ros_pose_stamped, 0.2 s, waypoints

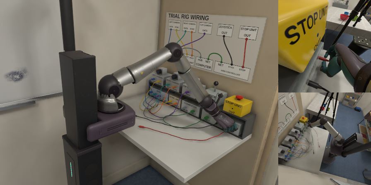R 676 -304 38, 49 -1 -87, -2 -100 0, 6, tips 17 32 107, 18 61 108, 6 46 62, -10 44 56, -22 42 51. Base. Camera -448 -805 683, 60 71 -36, 77 -64 4
pose: {position: {x: 0.6758, y: -0.3040, z: 0.0384}, orientation: {x: 0.968, y: -0.007, z: 0.251, w: 0.004}}
gripper: {position: 0.0060}
thumb: {thumb_x: 0.0173, thumb_y: 0.0321, thumb_z: 0.1074}
index: {index_x: 0.0179, index_y: 0.0606, index_z: 0.1085}
middle: {middle_x: 0.0064, middle_y: 0.0456, middle_z: 0.0624}
ring: {ring_x: -0.0103, ring_y: 0.0437, ring_z: 0.0558}
little: {little_x: -0.0220, little_y: 0.0418, little_z: 0.0508}
base: {forward: 0.0000, left: 0.0000, turn_left: 0.000}

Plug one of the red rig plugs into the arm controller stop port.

pose: {position: {x: 0.6725, y: -0.3040, z: 0.0417}, orientation: {x: 0.968, y: -0.007, z: 0.251, w: 0.004}}
gripper: {position: 0.0091}
thumb: {thumb_x: 0.0173, thumb_y: 0.0307, thumb_z: 0.1062}
index: {index_x: 0.0172, index_y: 0.0643, index_z: 0.1076}
middle: {middle_x: 0.0064, middle_y: 0.0440, middle_z: 0.0697}
ring: {ring_x: -0.0103, ring_y: 0.0408, ring_z: 0.0593}
little: {little_x: -0.0215, little_y: 0.0401, little_z: 0.0556}
base: {forward: -0.0001, left: 0.0000, turn_left: 0.000}
